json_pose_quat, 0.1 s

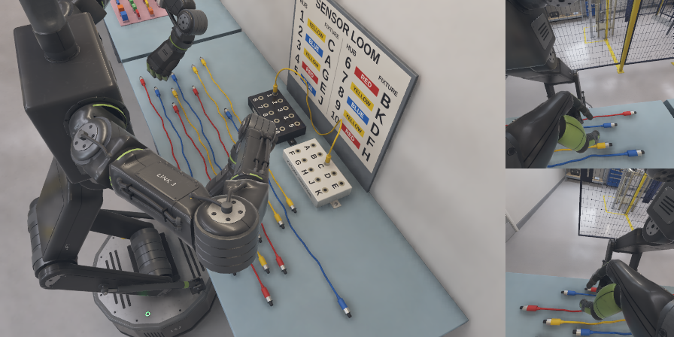R 232 -340 127, 3 -44 -90, -94 28 -17, 12, tips 15 28 125, 15 66 126, 6 43 74, -10 40 66, -21 39 59. L 243 245 131, 3 47 -88, 96 24 16, 12, tips 15 -28 124, 15 -66 125, 6 -44 74, -10 -40 66, -21 -39 60. Base. Camera 95 -758 896, 26 55 -79, 91 -42 0
{"right": {"position": [0.232, -0.340, 0.127], "rotation": [0.119, 0.567, -0.792, 0.191], "gripper": 0.012, "thumb": [0.015, 0.028, 0.125], "index": [0.015, 0.066, 0.126], "middle": [0.006, 0.043, 0.074], "ring": [-0.010, 0.040, 0.066], "little": [-0.021, 0.039, 0.059]}, "left": {"position": [0.243, 0.245, 0.131], "rotation": [0.133, -0.580, -0.777, -0.203], "gripper": 0.012, "thumb": [0.015, -0.028, 0.124], "index": [0.015, -0.066, 0.125], "middle": [0.006, -0.044, 0.074], "ring": [-0.010, -0.040, 0.066], "little": [-0.021, -0.039, 0.060]}, "base": [0.000, 0.000, 0.000]}

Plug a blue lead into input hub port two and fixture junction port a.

{"right": {"position": [0.220, -0.346, 0.112], "rotation": [0.175, 0.604, -0.751, 0.203], "index": [0.015, 0.066, 0.125], "middle": [0.006, 0.044, 0.074]}, "left": {"position": [0.233, 0.252, 0.115], "rotation": [0.182, -0.616, -0.736, -0.213], "little": [-0.021, -0.039, 0.059]}}
